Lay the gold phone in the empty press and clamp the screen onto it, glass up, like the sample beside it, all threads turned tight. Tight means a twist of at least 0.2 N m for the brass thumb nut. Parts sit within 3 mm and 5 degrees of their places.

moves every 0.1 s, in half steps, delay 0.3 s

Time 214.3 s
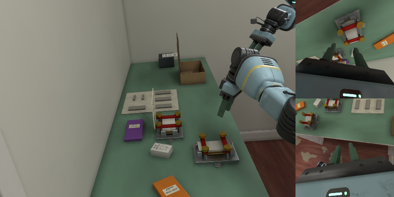C525 R608612569439577480469500595026e700588626 L556623472461592511444486418069e587592389

L512500453504500517500e540512443
L505506478501500507500
L501504494501500503500
hold
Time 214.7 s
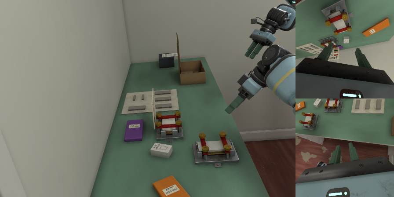C525 R608612568439577480469500595026e701588626 L559616458441579518448480417070e596592374

hold
hold
hold
hold
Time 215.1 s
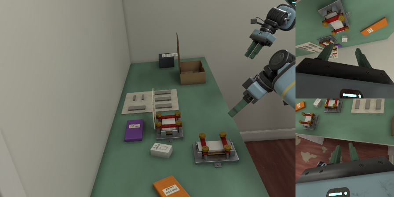C525 R608612568439577480469500595026e700588626 L559617455438576519449479417070e599593370

hold
hold
hold
hold
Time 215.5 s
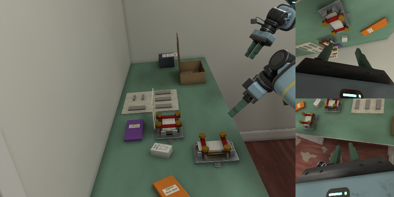C525 R608612568439577480469500595026e700588626 L559617455438576519449479417070e599593370

hold
hold
hold
hold
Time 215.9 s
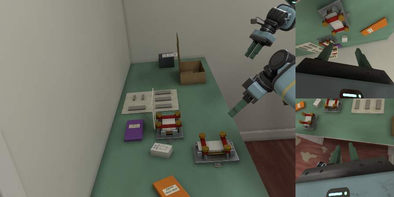C525 R608612568439577480469500595026e700588626 L559617455438576519449479417070e599593370

done
